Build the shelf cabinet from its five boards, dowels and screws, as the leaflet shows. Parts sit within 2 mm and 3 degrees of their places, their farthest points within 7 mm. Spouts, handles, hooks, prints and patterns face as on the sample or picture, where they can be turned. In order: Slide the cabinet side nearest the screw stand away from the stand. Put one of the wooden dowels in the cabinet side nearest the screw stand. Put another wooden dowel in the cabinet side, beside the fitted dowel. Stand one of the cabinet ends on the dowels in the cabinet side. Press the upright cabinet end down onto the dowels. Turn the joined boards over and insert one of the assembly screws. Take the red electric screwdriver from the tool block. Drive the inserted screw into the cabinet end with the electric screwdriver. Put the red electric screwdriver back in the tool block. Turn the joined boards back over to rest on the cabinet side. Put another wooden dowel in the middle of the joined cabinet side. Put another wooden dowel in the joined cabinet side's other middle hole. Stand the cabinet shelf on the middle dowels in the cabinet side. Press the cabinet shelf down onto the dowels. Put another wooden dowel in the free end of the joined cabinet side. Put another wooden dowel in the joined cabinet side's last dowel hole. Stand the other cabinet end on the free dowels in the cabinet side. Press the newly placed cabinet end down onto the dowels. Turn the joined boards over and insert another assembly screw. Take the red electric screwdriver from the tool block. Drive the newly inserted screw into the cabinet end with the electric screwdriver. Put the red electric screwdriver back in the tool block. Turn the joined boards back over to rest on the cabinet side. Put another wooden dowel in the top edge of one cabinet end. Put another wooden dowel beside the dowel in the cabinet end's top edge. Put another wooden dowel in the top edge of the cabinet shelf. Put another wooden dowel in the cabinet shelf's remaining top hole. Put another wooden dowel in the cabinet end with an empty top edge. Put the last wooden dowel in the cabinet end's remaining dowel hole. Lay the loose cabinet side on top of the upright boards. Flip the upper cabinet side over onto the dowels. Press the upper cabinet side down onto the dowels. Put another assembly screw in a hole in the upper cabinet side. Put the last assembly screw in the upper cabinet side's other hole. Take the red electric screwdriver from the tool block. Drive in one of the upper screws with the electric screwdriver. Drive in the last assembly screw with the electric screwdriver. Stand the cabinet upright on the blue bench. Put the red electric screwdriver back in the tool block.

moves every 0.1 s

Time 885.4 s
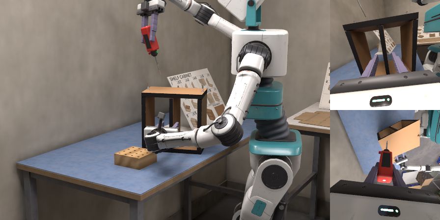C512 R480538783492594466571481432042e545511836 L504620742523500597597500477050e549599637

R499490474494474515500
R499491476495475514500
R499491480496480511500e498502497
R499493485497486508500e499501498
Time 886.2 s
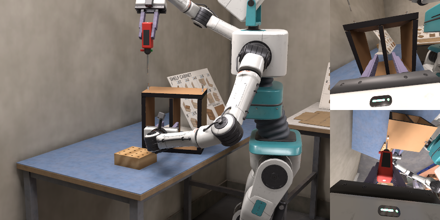C512 R480533768488586451597500476042e543513835 L504620742523500597597500477050e549599637

R500499500
R500500500 L500500501
R500503500 L502500508500499500500
R500506499 L504500516
R500508500 L506500524
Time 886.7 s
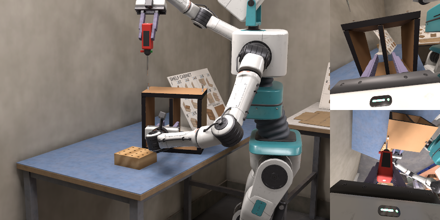C512 R479534768488586451597500476042e543514835 L505620744522500597597500478050e550600638

R500508501 L507500530
R500505501 L507500534
L508500534
L508500534
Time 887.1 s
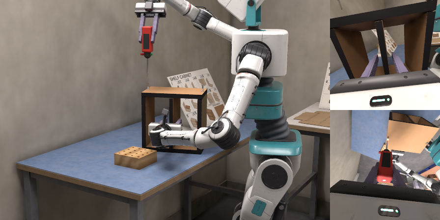C512 R479537768488586451597500476042e543515836 L508620760522499597597500478050e548605645

L507500533
L506499528
L505500521
L502500511
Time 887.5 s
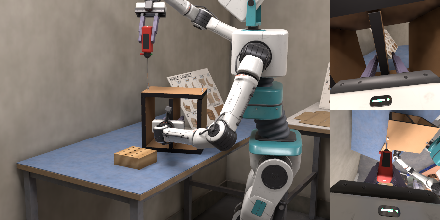C512 R479537768488586451597500476042e543515836 L511620772522500597597500478050e546608652

L501500503
hold
L500500499500500500460
L500500499500500500460
L500500500500500500460
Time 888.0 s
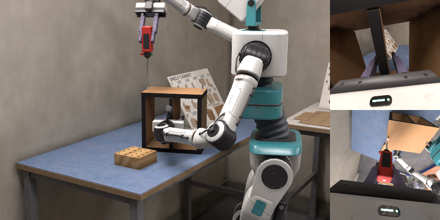C512 R479537768488586451597500476042e543515836 L511620773522500597597500478050e546608652

hold
L500500500500500500464
hold
hold
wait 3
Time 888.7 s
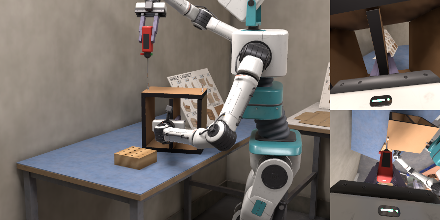C512 R480537768488586451597500476042e543515836 L511620773522500597597500478018e546608652

R500504499
R501509498
R501510498
R501509499500500499500
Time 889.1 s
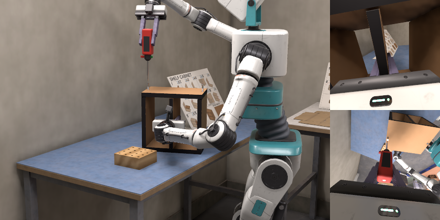C512 R480540767488586451597500476042e543517838 L511620773522500597597500478018e546608652

R500508499
R500506500
R500505500
R500506501
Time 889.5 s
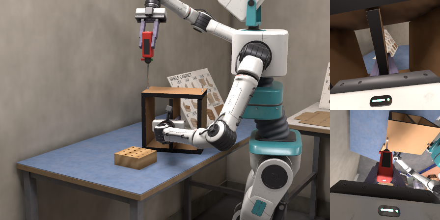C512 R480543767488586451597499476042e543519839 L511620773522500597597500478018e546608652

R500509501
R500512501
R499512500
hold
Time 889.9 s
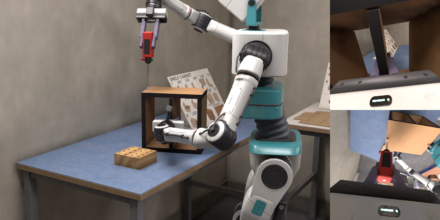C512 R480543767487586450597500476042e543519839 L511620773522500597597500478018e546608652

hold
hold
hold
hold
